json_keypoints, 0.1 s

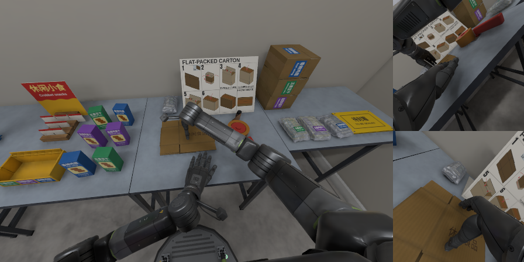R 594 -14 827, 2 0 -100, 100 2 2, 96, tips 15 -12 123, 21 106 124, 4 106 125, -13 107 122, -28 104 102. L 338 -62 786, 32 -12 -94, -87 35 -34, 28, tips 55 -104 74, 27 -141 100, 5 -153 102, -17 -142 101, -40 -121 88. Base. Head -6 46. Camera 94 -8 1373, 66 -7 -75, -11 -99 1
{"right": {"points": [592.3, -14.1, 947.5, 536.5, -14.6, 826.4, 652.4, -12.6, 828.5], "thumb": [15.0, -12.1, 123.1], "index": [21.1, 105.7, 124.2], "middle": [4.0, 106.4, 125.3], "ring": [-12.5, 106.7, 121.6], "little": [-28.1, 104.4, 102.2]}, "left": {"points": [299.4, -47.3, 898.3, 316.5, -53.9, 777.3, 358.7, -70.6, 793.8], "thumb": [55.4, -103.7, 74.3], "index": [26.6, -140.9, 100.3], "middle": [4.8, -153.0, 102.3], "ring": [-17.0, -142.3, 100.9], "little": [-39.6, -120.5, 88.3]}, "base": [0.0, 0.0, 0.000], "head": [-0.106, 0.801]}

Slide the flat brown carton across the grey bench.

{"right": {"points": [592.0, -13.9, 943.4, 536.2, -14.5, 822.3, 652.2, -12.5, 824.4], "thumb": [14.9, -12.0, 123.1], "index": [21.1, 105.6, 124.3], "middle": [3.9, 106.3, 125.3], "ring": [-12.6, 106.7, 121.6], "little": [-28.2, 104.3, 102.2]}, "left": {"points": [299.5, -47.4, 898.2, 316.5, -53.8, 777.2, 358.8, -70.6, 793.7], "thumb": [56.0, -103.6, 74.3], "index": [26.7, -143.6, 96.7], "ring": [-17.4, -145.6, 96.3], "little": [-39.6, -122.5, 85.3]}}
